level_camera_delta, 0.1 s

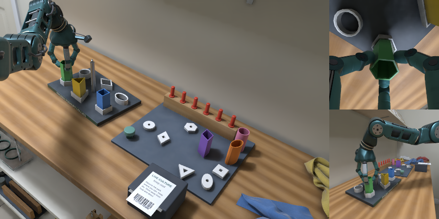R -321 610 1028, -1 100 -2, -58 -3 -81, 33, tips 0 -25 152, 22 13 151, -21 12 152. Base. Camera 711, 6 61 79, 100 -10 0

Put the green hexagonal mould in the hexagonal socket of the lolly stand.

R500510500500500500485t500507497i489494496m511494496 B500500500
